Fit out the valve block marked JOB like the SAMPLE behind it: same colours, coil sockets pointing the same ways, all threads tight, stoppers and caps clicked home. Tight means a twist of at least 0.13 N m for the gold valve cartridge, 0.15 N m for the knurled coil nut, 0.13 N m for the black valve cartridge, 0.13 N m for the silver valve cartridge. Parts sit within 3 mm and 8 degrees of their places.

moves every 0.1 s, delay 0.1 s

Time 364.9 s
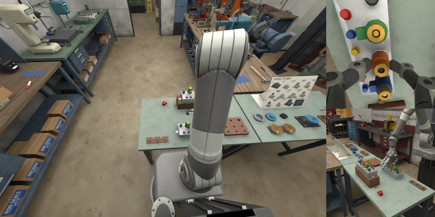C554 R564687354501600504512496599028t500473675i530605671m500524677r470608670e533532314

Ri500492504r500498501
Ri500495502r500496502
R500499501500502500500
R500499500500506500500i500498501r500496502
R500499500500511500500r500496502
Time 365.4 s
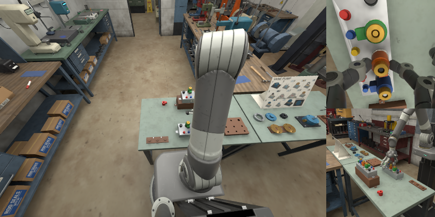C554 R564687354501600504514496599028t500473675i530596676m500524677r470603673e532532314

R500499500500513500500
R499499501500512500500r500496502
R499499501500512500500
R500499500500512500500
R500500500500509500500r500498501
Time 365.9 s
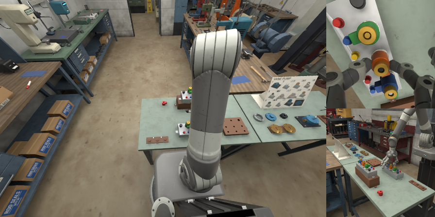C554 R564687354502600504533496594029t500473675i530595677m500525677r470598675e530532314

hold
hold
R499499501t500517494m500474490r500499500
Rt500506498m500491497r500500499
R499498500t500499500m500501500r500501500
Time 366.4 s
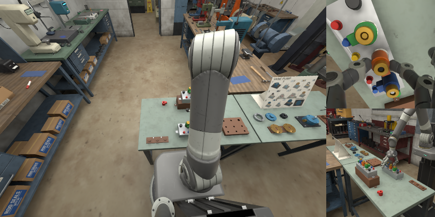C554 R564687354502600504537496593029t500472675i530595677m500525678r470596676e529533314

Rt500498500m500502500
R499498500t500497500m500503500
R500497500t500496500m500503500
R501494500t500488500i500515492m500512500r500513492
R500490500t500484500i500517491m500517500r500519488
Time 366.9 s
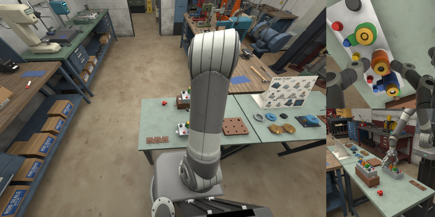C554 R564685354502600504538496592039t500468676i530595676m500529678r470598675e528532313

R499479499500502500500i500517490r500519487
R500469499500506500500i500515489r500513490
R500464497500519500500i500512490r500509492
R500464495499532500500i500510492r500506495
R500468495499537500500r500504497
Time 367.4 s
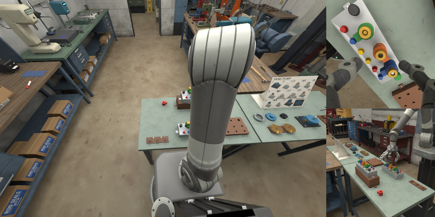C554 R564671354503600504557495582069t500453676i530620660m500545678r470622659e526526301

R500471495499538500500
R501474495499536500500e495495477
R501476495499534500500e496496480
R500479496499530500500e499496483
R500483497499524500500e499497487
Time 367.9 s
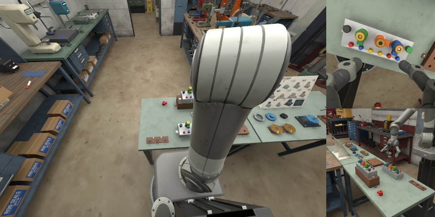C554 R564655351504600502596496528069t500453676i530625657m500545678r470625657e524522286

R500488498499516500500e497499492
R500493498499509500500
R499497499500504500500
R500499500500502500500
hold
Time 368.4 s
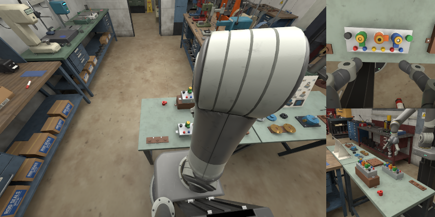C554 R564651350504600501600496505069t500453676i530625657m500545678r470625657e524521281

R500500500
hold
hold
hold
hold
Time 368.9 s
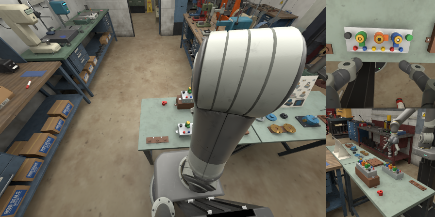C554 R564651350504600500600496505069t500453676i530625657m500545678r470625657e523521281

hold
hold
hold
hold
hold
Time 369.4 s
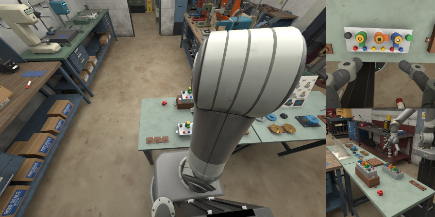C554 R564651350504600500600496505069t500453676i530625657m500545678r470625657e523521281

done
